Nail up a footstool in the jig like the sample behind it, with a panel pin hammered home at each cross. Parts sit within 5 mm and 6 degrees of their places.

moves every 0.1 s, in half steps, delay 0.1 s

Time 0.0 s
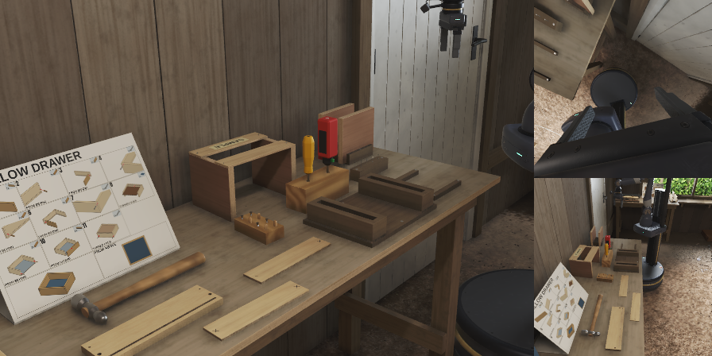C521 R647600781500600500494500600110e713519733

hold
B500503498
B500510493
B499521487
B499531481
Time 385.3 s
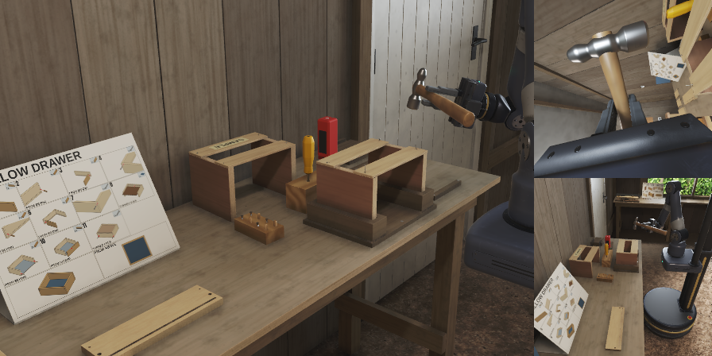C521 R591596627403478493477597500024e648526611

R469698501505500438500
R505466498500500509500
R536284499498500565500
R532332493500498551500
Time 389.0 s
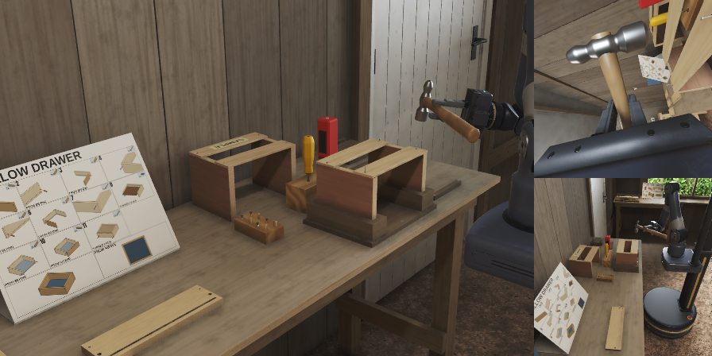C521 R594610627401492493491600502023e652531621

R547322504497500554500
R538364542496500536500
R487540584503498475500
R469588580503500461500
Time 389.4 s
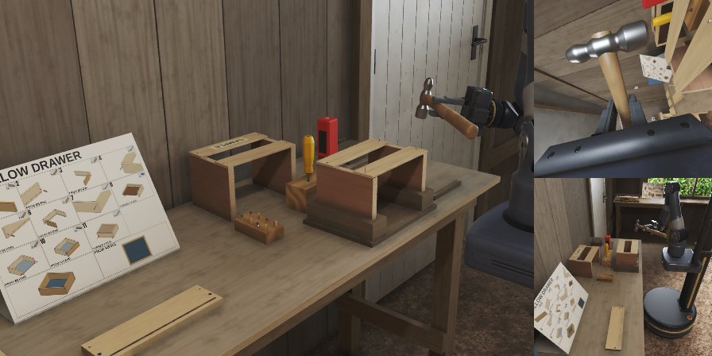C521 R596602630402484492484599502024e652529616

R486540535502502481500
hold
hold
R500496500
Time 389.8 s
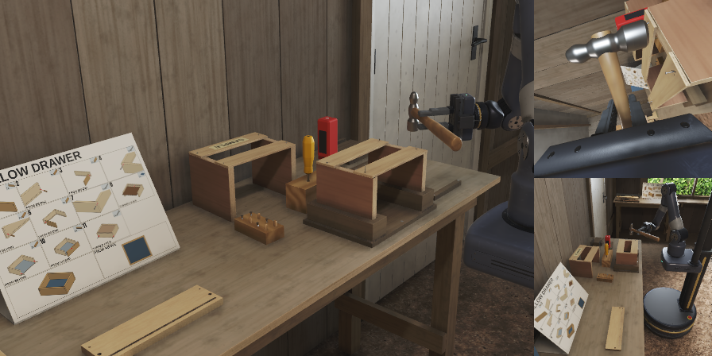C521 R592614640400502492502600502023e650531621

hold
R500498500
hold
R503494495501500503500
R513440449500500524500
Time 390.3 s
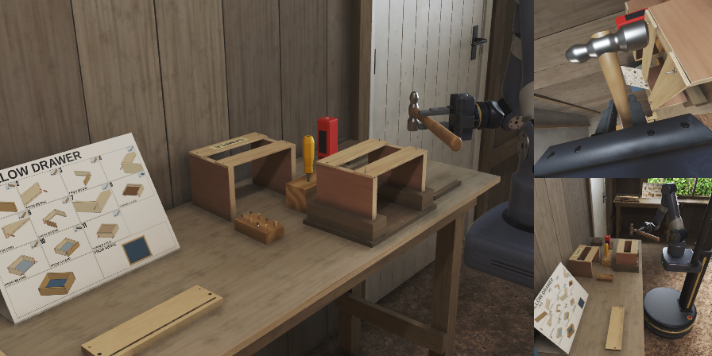C521 R592614641400502492502600502023e650531621

R527376396497500552500
R525394410498500546500
R510466465500498518500
R474602503503498470500
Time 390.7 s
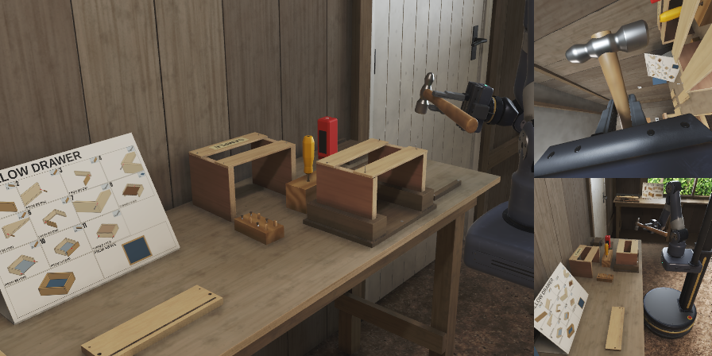C521 R596596625403477493477597501023e652527612

R441736516506500423500
R468638507504500455500
R528388491500500533500
R556286485491500565500
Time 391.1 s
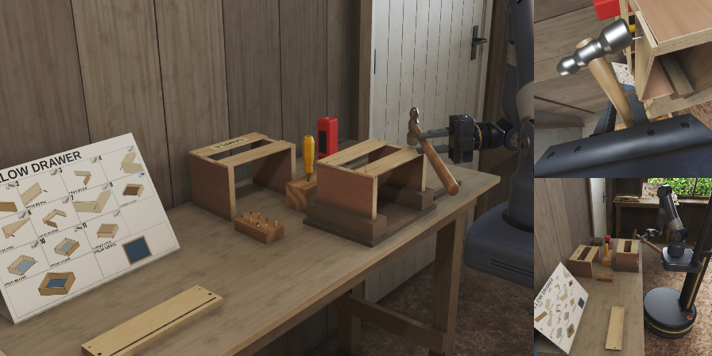C521 R589624627400505492504600505026e648536628

R536370484496498540500
R493528501501500494500
R453686515503500442500
R452706513504500436500
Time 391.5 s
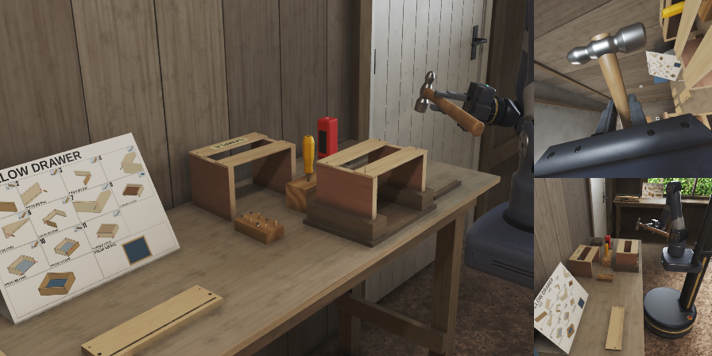C521 R595601625402481492481598502023e652528615

R503492499501500503500
R549302490493500561500
R548324483494498555500
R515454492498500514500
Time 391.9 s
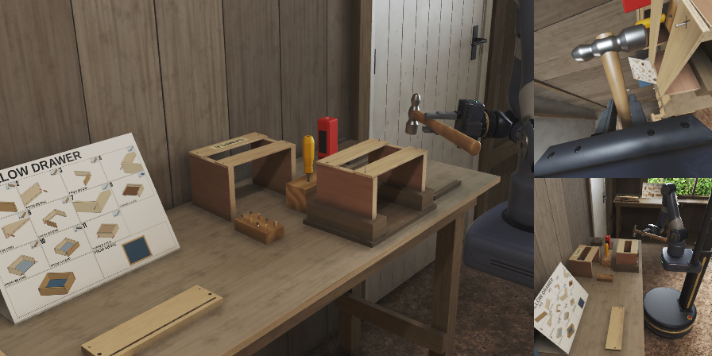C521 R594604626402484492484599502024e651530618

R469624510503502461500
R441738516507502424500
R478590505503500470500
R538346489497498547500
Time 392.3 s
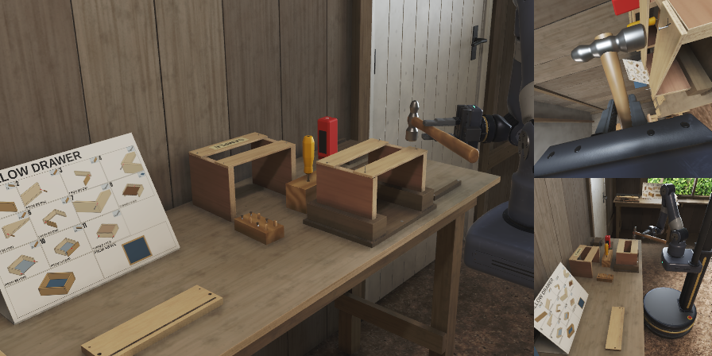C521 R590623626400504493504600503024e649536628

R555292482492498563500
R531392486501500536500
R484562506502500486500
R448714517505500434500
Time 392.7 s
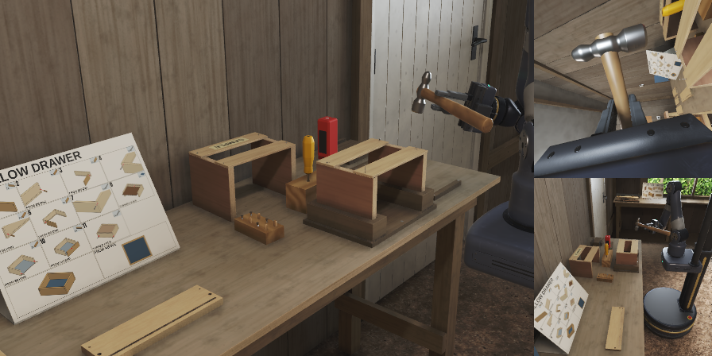C521 R597596624403476492476597500024e652527613

R459676512505500443500
R516438494502500519500
R553290487494500564500
R543344485496500547500
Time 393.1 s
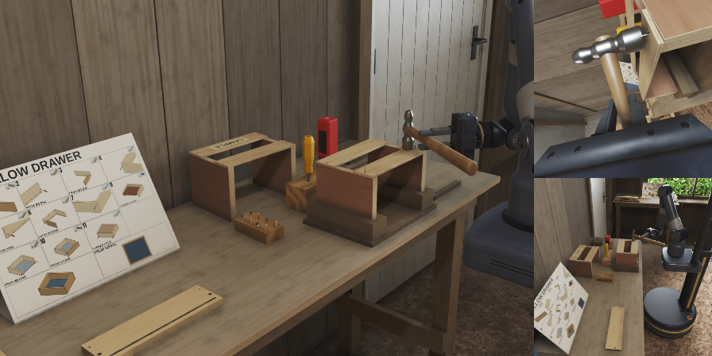C521 R591616626400495492495600503025e650534625

R504490495498500504500
R461654512503502453500
R446728516506500427500
R490542502502498486500
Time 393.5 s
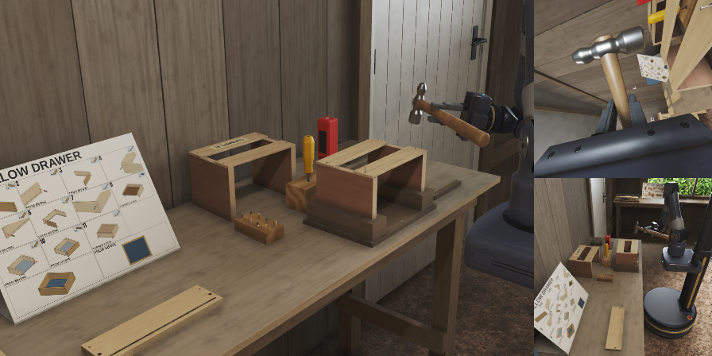C521 R593612625401492493492600502023e651532622

R543322494497500554500
R533362533497500534500
R485536597503500475500
R467588597504500464500
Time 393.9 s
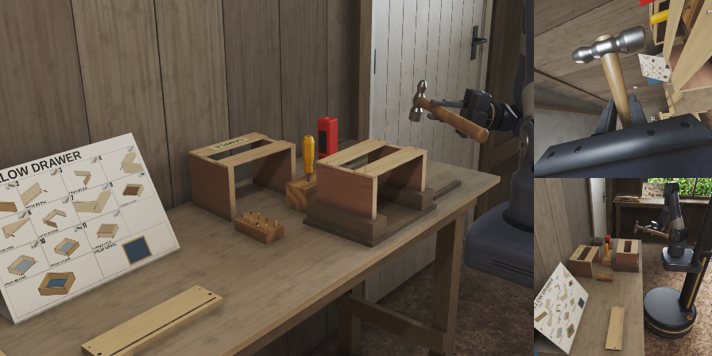C521 R595603628401485492485599501024e651529617

R485540541503502484500
hold
hold
hold
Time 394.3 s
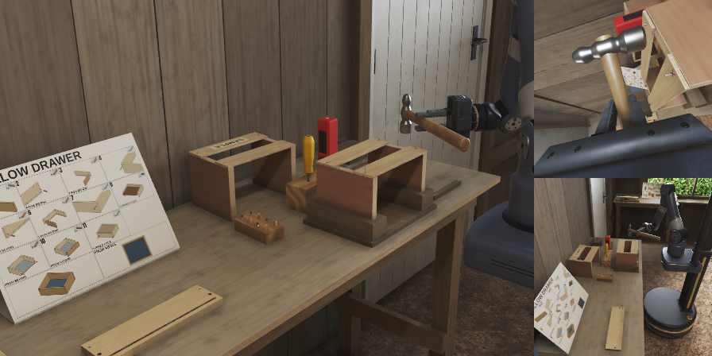C521 R591615641400502492502600502023e649532622

hold
R538420447500498533500
R568354404499498559500
R552390427499500544500
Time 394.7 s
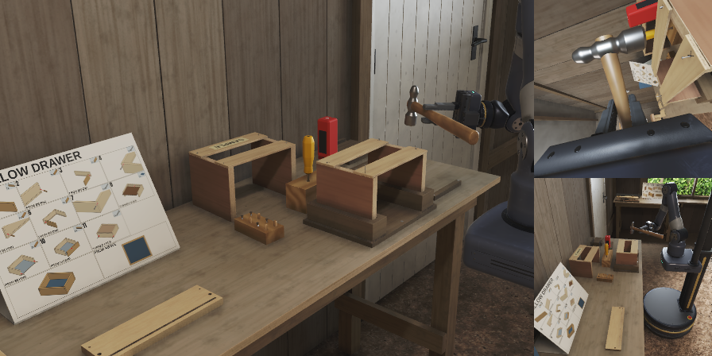C521 R596604634401487492487599501023e651531620

R512482475499500511500
R468626498502500463500
R441740499507500424500
R475614497505498462500
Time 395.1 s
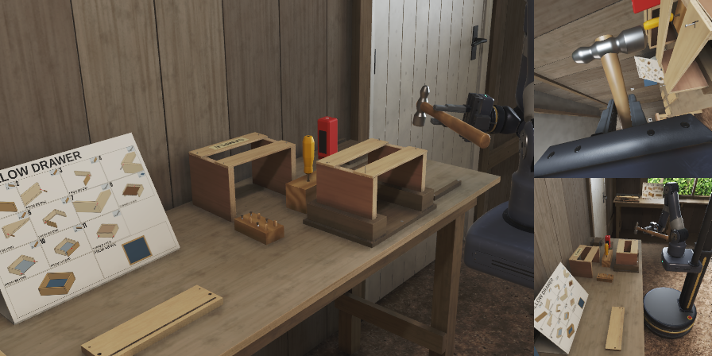C521 R596614627400494493494600502023e654531620

R532374502500500538500
R555288502491500565500
R536372495496498540500
R495524497499500493500
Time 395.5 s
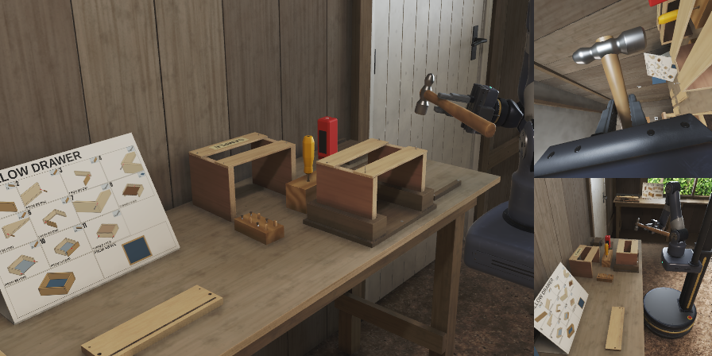C521 R600596627403476492475597502023e654529616

R455676501504502444500
R448716497506500432500
R496516498501498494500
R547308504495500557500
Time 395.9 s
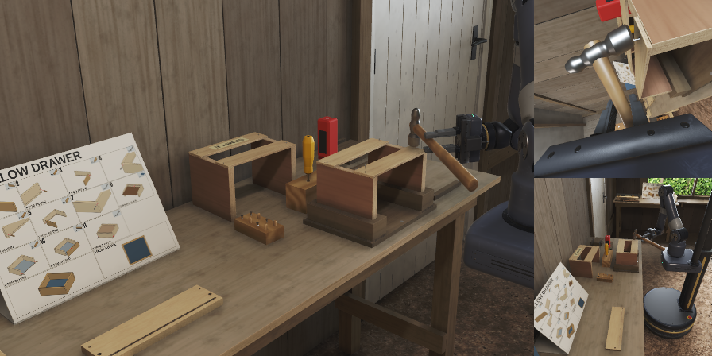C521 R593624627400505491504600504027e652537629

R552312498495500557500
R522428495
R478588500501502474500
R445726500506502427500
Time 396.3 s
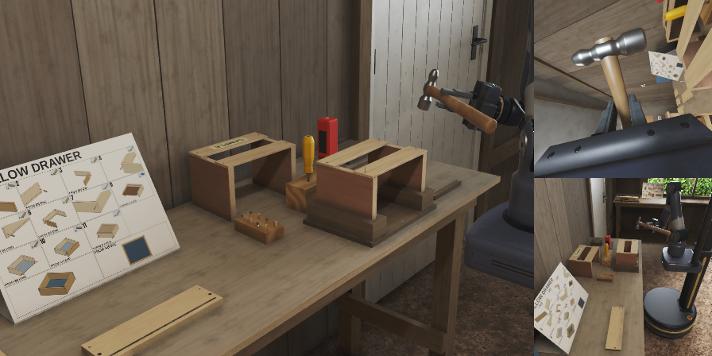C521 R600599627403478493478597502023e654528614

R464652496503498451500
R520414500499498526500
R547308522493500557500
R515434562500500509500
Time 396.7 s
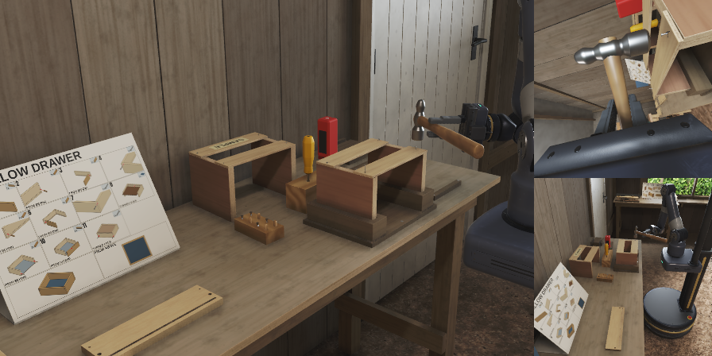C521 R597608628401488492487599502023e653534625

R473576594502500463500
R474578569502500468500
R492524523
hold
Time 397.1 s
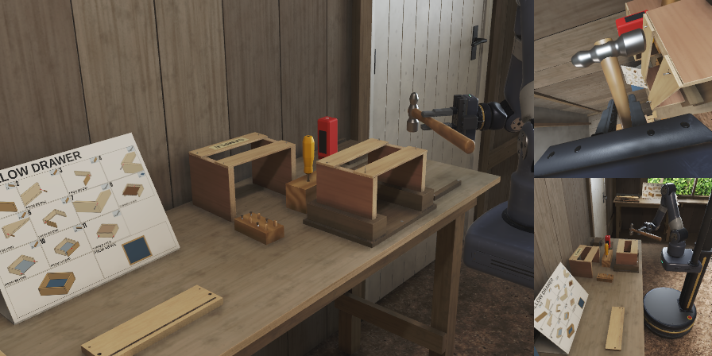C521 R594615642400502491501600503023e652533623

hold
hold
R465502486507496490500
R429508473514494480500
